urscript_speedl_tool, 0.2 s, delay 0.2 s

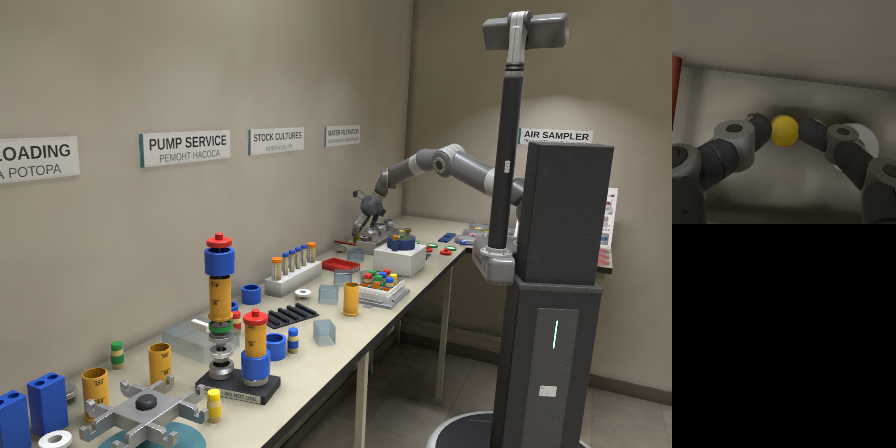R 111 528 2247, -44 87 22, 39 -4 92, 19, tips 0 -21 175, 30 116 163, 0 21 177, -30 114 166. Base. Camera 595, 1 22 98, 100 -3 0

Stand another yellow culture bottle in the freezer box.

speedl(in_tool([0.005, 0.000, -0.006, 0.00, 0.00, 0.00]), a=5)
rq_move(249)
set_thumb([0.000, 0.000, 0.000])
set_index([0.000, -0.023, 0.017])
set_middle([0.000, 0.000, 0.000])
set_ring([0.000, 0.000, 0.000])
set_base([0.000, 0.000, 0.00])
